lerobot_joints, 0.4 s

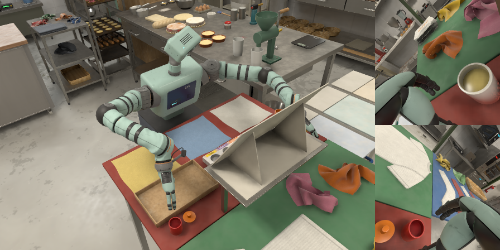R joints 121 80 -107 82 -119 73 -139, 652 -411 989, 0 0 -100, 87 -50 0, 66, tips 13 1 105, 18 79 105, 4 79 105. L joints 82 63 -59 75 81 -78 71, 702 328 882, 0 0 -100, -97 -25 0, 64, tips 13 -1 105, 18 -78 106, 4 -77 105. Torso joints 153. Base. Camera 1230 -691 1828, -66 43 -62, 59 80 -7
{"right_j1.pos": 120.8, "right_j2.pos": 80.3, "right_j3.pos": -106.6, "right_j4.pos": 82.4, "right_j5.pos": -119.1, "right_j6.pos": 73.0, "right_j7.pos": -139.2, "right_grip.pos": 81, "right_thumb_x.pos": 12.8, "right_thumb_y.pos": 0.6, "right_thumb_z.pos": 104.6, "right_index_x.pos": 17.5, "right_index_y.pos": 79.0, "right_index_z.pos": 105.4, "right_middle_x.pos": 3.5, "right_middle_y.pos": 78.6, "right_middle_z.pos": 105.4, "left_j1.pos": 82.1, "left_j2.pos": 63.0, "left_j3.pos": -59.4, "left_j4.pos": 75.0, "left_j5.pos": 80.9, "left_j6.pos": -77.8, "left_j7.pos": 71.2, "left_grip.pos": 79, "left_thumb_x.pos": 12.8, "left_thumb_y.pos": -1.4, "left_thumb_z.pos": 104.6, "left_index_x.pos": 17.8, "left_index_y.pos": -77.8, "left_index_z.pos": 105.5, "left_middle_x.pos": 3.6, "left_middle_y.pos": -77.4, "left_middle_z.pos": 105.4, "t1.pos": 153.2, "forward.pos": 0.0, "left.pos": 0.0, "turn_left.pos": 0.0}

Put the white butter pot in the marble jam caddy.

{"right_j1.pos": 120.8, "right_j2.pos": 80.3, "right_j3.pos": -106.6, "right_j4.pos": 82.3, "right_j5.pos": -119.1, "right_j6.pos": 73.0, "right_j7.pos": -139.2, "right_grip.pos": 82, "right_thumb_x.pos": 13.0, "right_thumb_y.pos": 0.5, "right_thumb_z.pos": 104.3, "right_index_x.pos": 17.6, "right_index_y.pos": 79.1, "right_index_z.pos": 105.4, "right_middle_x.pos": 3.5, "right_middle_y.pos": 77.8, "right_middle_z.pos": 105.4, "left_j1.pos": 81.6, "left_j2.pos": 62.3, "left_j3.pos": -57.7, "left_j4.pos": 73.1, "left_j5.pos": 83.6, "left_j6.pos": -73.9, "left_j7.pos": 59.0, "left_grip.pos": 84, "left_thumb_x.pos": 12.8, "left_thumb_y.pos": 0.2, "left_thumb_z.pos": 104.6, "left_index_x.pos": 17.8, "left_index_y.pos": -79.3, "left_index_z.pos": 105.6, "left_middle_x.pos": 3.6, "left_middle_y.pos": -79.9, "left_middle_z.pos": 105.4, "t1.pos": 153.2, "forward.pos": 0.1, "left.pos": 0.0, "turn_left.pos": 0.0}
